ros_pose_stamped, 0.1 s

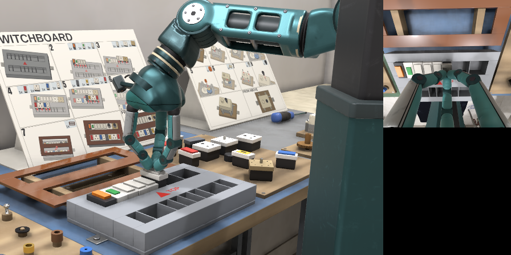R 193 294 70, 0 0 -100, 23 -97 0, 3, tips 0 -10 152, 8 5 152, -9 5 153. Base. Camera -674 335 340, 97 -11 -23, -11 -99 4
pose: {position: {x: 0.1927, y: 0.2945, z: 0.0699}, orientation: {x: -0.993, y: -0.118, z: -0.002, w: 0.000}}
gripper: {position: 0.0028}
thumb: {thumb_x: 0.0000, thumb_y: -0.0100, thumb_z: 0.1521}
index: {index_x: 0.0079, index_y: 0.0046, index_z: 0.1524}
middle: {middle_x: -0.0086, middle_y: 0.0049, middle_z: 0.1525}
base: {forward: 0.0000, left: 0.0000, turn_left: 0.000}

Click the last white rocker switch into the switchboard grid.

pose: {position: {x: 0.1927, y: 0.2945, z: 0.0591}, orientation: {x: -0.993, y: -0.118, z: -0.001, w: 0.000}}
gripper: {position: 0.0000}
thumb: {thumb_x: 0.0000, thumb_y: -0.0061, thumb_z: 0.1522}
index: {index_x: 0.0048, index_y: 0.0023, index_z: 0.1525}
middle: {middle_x: -0.0046, middle_y: 0.0025, middle_z: 0.1525}
base: {forward: 0.0002, left: 0.0000, turn_left: 0.000}
